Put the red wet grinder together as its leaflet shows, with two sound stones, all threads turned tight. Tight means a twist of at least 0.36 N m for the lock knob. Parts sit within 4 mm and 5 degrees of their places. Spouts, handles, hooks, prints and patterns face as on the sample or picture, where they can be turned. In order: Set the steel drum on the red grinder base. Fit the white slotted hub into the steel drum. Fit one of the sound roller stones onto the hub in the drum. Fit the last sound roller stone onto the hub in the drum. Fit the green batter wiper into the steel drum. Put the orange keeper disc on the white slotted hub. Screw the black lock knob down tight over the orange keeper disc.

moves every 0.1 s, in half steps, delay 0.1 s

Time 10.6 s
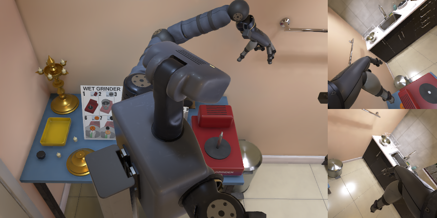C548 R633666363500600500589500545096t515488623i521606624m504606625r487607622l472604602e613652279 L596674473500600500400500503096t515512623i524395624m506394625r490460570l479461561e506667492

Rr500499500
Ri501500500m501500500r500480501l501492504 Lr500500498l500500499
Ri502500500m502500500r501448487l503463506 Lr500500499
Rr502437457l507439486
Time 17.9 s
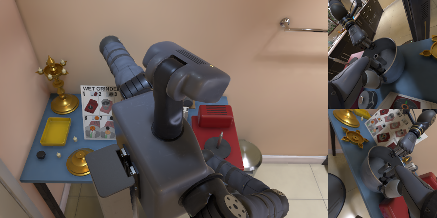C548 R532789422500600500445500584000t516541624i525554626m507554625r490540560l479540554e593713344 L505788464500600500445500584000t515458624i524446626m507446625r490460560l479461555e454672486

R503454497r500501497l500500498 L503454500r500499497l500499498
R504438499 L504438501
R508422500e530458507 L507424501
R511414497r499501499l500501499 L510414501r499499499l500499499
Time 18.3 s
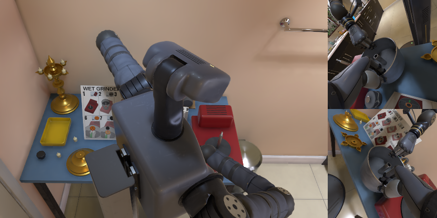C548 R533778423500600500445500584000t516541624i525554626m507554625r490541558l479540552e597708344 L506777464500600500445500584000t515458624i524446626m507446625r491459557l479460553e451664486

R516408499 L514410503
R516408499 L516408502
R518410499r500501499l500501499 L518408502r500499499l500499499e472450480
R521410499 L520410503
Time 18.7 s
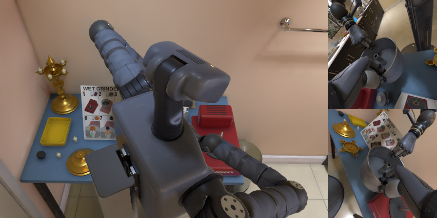C548 R537760423500600501445500584000t516541624i525554626m507554625r490541557l478541552e604699344 L509759464500600500445500584000t515458624i524446626m507446625r490458557l478459552e447652483

R523410500 L523412503
R525410500 L524412504
R531412500 L530412504
R535414502e525436494 L534416503
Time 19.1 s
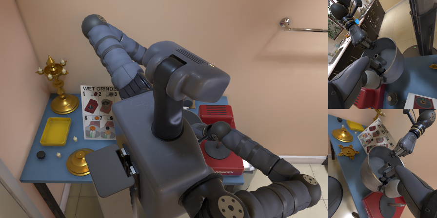C548 R542743424500600501445499584000t516541624i525554626m507554625r490542556l478542551e609688344 L514742465500600500445500584000t515458624i524446626m507446625r490458556l478458551e443645479

R541418502e524438490 L541418504
R548420503e521440487 L545422506
R554426503 L554426506
R559430503 L558432507
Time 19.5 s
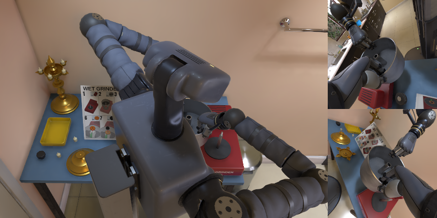C548 R552728425500600501445500584000t516541624i525554626m507554625r490542556l478542551e613676341 L524727466500600500445500584000t515458624i524446626m507446625r490458556l478458551e443646479

R564434505 L562434509
R565434506 L565436509
R568438506 L566438507
R571442506 L568442509
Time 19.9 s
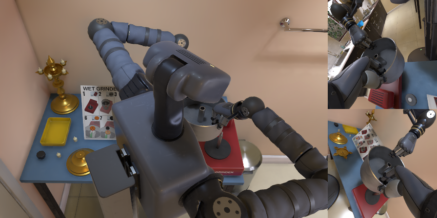C548 R565716427500600500445500584000t516541624i525554626m507554625r490542556l478542551e616670336 L538715468500600500445500584000t515458624i524446626m507446625r490458556l478458551e450656485

R574454506 L572454508
R576470506 L576472509
R572506505 L569506507
R561540505 L559538506
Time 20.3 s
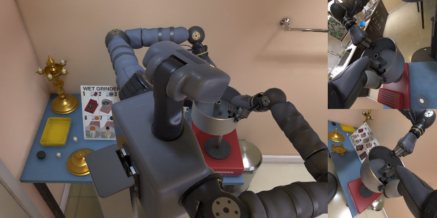C548 R580712428500600500445500584000t516541624i525554626m507554625r490542556l478542551e617670333 L553711470500600500445500584000t515458624i524446626m507446625r490458556l478458551e464671490

R545562503e497532494 L544562505
R533568502i492475487m498480488r500501499e496532496 L531570503
R521568499e494534497 L521568502
R517562497e494532497 L514562500
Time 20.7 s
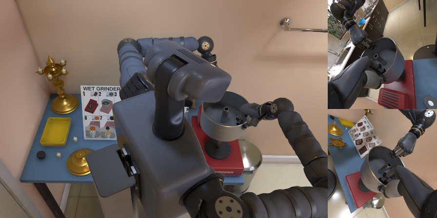C548 R588727429500600500445500584000t516541624i525554626m506554625r490543556l478542551e616677332 L561726471500600499445500584000t515458624i524446626m507446625r490458556l478458551e472680490

R511546497 L508546500
R506530497 L504530499
R500510497 L500512500
hold
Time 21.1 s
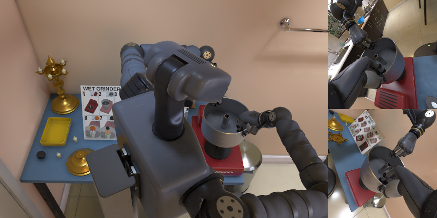C548 R590735429500600500445500584000t516541624i525554626m506554625r490543556l478542551e615682332 L563734471500600500445500584000t515458624i524446626m507446625r490458556l478458551e474684490

R497492497
hold
hold
hold
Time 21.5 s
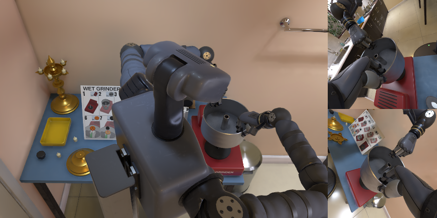C548 R590735429500600500445500584000t516541624i525554626m506554625r490543556l478542551e615682332 L563734471500600500445500584000t515458624i524446626m507446625r490458556l478458551e474684490

R499504499500498500500 L496502499501498501500
R499514499 L494512500
R499518499i492474486 L494518500
R499518499 L497518500501500499500
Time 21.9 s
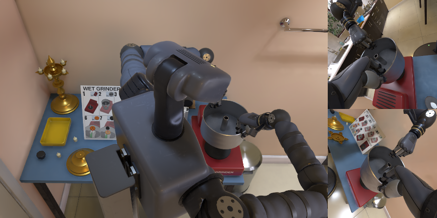C548 R590739430500600500445500583000t516541624i525554626m506554625r490543556l478542551e614684332 L562738471499600500445500583000t515458624i524446626m507446625r490458556l478458551e474685489

R500522497 L497522500
R500526497 L497526500
R499530496 L497530497
R499534496 L497532497t506461476i493525487m498521487r500499500
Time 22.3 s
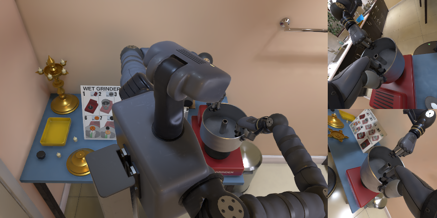C548 R590745430500600500444500583000t515541624i524554626m506554625r490543556l478542551e613688333 L562744471500600500445500583000t515458624i524446626m507446625r490458556l478458551e474687489

R500538497 L497538500
R499544499e491518503 L497544500
R499550499e490520504 L497550500
R499550499e489524503 L497550500
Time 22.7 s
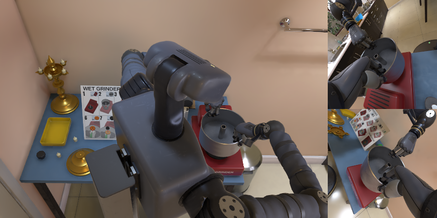C548 R590756429500600500445500583000t515541624i524554626m506554625r490543556l478542551e611693333 L562755471500600500444500583000t515459624i525446626m506446625r490457556l478458551e475691487

R499550499e487526504 L497550500
R499548496e487524504 L496548499
R497540497 L497540500
R497530497 L497530500
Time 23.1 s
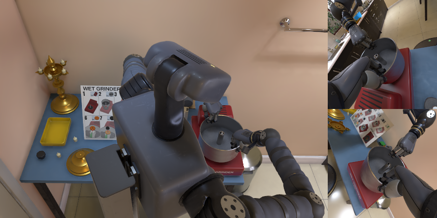C548 R590768430500600500445500583000t515541624i524554626m506554625r490543556l478542551e608698334 L562767471500600500444500583000t515459624i525446626m506446625r490457556l478458551e477696486

R499520499 L496520499
R499512499 L496512499
R497504497 L496504499
hold
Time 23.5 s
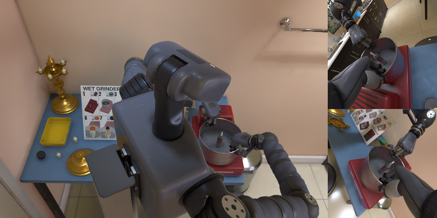C548 R590771430500600500445500583000t515541624i524553626m506554625r490543556l478542551e607700335 L562770471500600500444500583000t515459624i525447626m506446625r490457556l478458551e477698485

R499498496
Rm498481489
Rt504532483i494480490m499485492 Lt505469484i494519491m499516491
Rt501511496i498493498m499495498 Lt501489496i498507498m500506498
R499496496t500499500i500501500m500501500 L497494500t500501500i500499500m500499500
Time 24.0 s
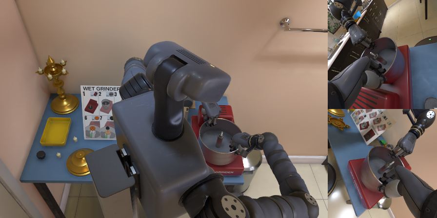C548 R590771430500600500445500583000t515541624i525554626m505554626r490543556l478542551e607700335 L562770471500600500444500583000t516459624i526446626m506446625r490457556l478458551e477698485

Rt500498500i499502500m501502500 Lt500502500i499498500m500498500
Rt500497499i500503499m501503499 Lt500503499i500497499m500497499
Rt500496500i500503499m500503499 L496496499t500504500i500497499m500497499
Rt500491500i500511499m500509499r500498504l500498504 Lt500509500i500489499m500491499r500502504l501502502
